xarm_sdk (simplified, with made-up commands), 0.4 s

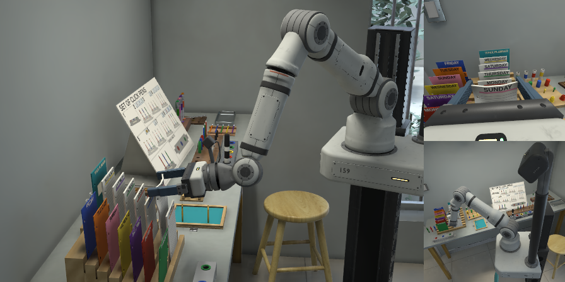R 634 -394 989, 33 -93 -18, -94 -34 0, 96. Base. Camera 1723 303 1531, -85 -43 -32, -45 89 0
arm.set_servo_cartesian([634.1, -393.6, 988.8, 178.4, -79.9, -68.6])
arm.set_gripper_position(741)
base.move(0.0, 0.0, 0.0)

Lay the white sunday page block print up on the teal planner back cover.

arm.set_servo_cartesian([617.2, -398.3, 1079.2, 171.7, -79.6, -60.4])
arm.set_gripper_position(734)
base.move(0.2, 0.0, 0.0)
